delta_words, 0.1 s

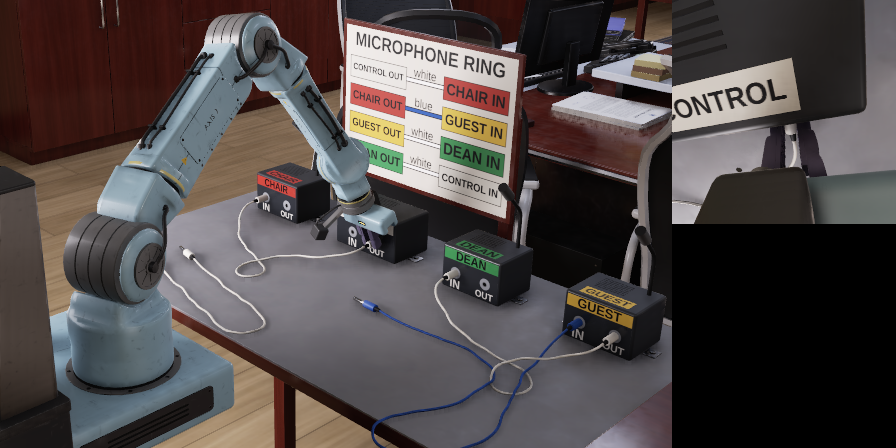R 74 771 1772, 28 92 28, 71 0 -71, 12. Base. Camera 814, 1 39 92, 100 -1 0

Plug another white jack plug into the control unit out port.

R left 1 tipaway 0 open 15 B500500500
